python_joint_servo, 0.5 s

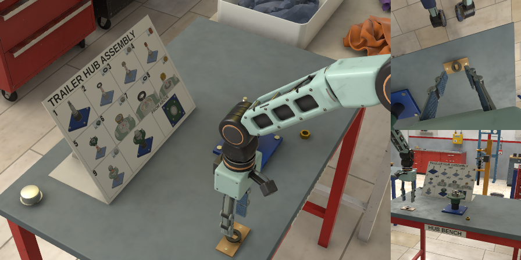R joints 17 21 12 114 -7 45 -1, 458 -52 77, 0 0 -100, 0 100 0, 53. Torso joints 334. Base. Camera 121 668 1076, 38 -63 -68, -85 -52 0
arm.servo_j([0.305, 0.375, 0.218, 1.997, -0.116, 0.781, -0.019])
arm.gripper.move(0.053)
torso.move(0.334)
base.move(0.000, 0.000, 0.000)

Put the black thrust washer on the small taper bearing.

arm.servo_j([0.291, 0.433, 0.206, 2.030, -0.132, 0.684, -0.002])
